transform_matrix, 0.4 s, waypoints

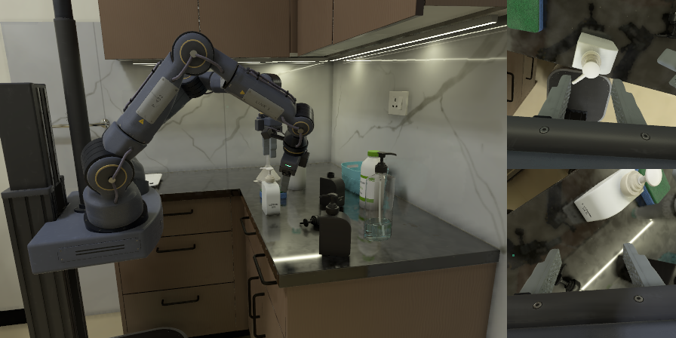R 557 -140 147, 5 53 -84, 55 69 47, 72. L 542 -15 208, 0 0 -100, 7 -100 0, 46. Base. Camera 182 -1076 411, 27 94 -22, 96 -28 -3
right matrix: -0.835 0.548 0.045 0.557 0.484 0.694 0.534 -0.140 0.261 0.468 -0.844 0.147; gripper: 0.072
left matrix: 0.997 0.075 -0.002 0.542 0.075 -0.997 -0.002 -0.015 -0.002 0.001 -1.000 0.208; gripper: 0.046
base: 0.000 0.000 0.000

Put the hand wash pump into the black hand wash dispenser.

right matrix: -1.000 -0.010 0.011 0.603 -0.009 0.993 0.114 -0.175 -0.012 0.114 -0.993 0.120
left matrix: 0.997 0.076 -0.001 0.542 0.076 -0.997 -0.002 -0.015 -0.001 0.002 -1.000 0.208
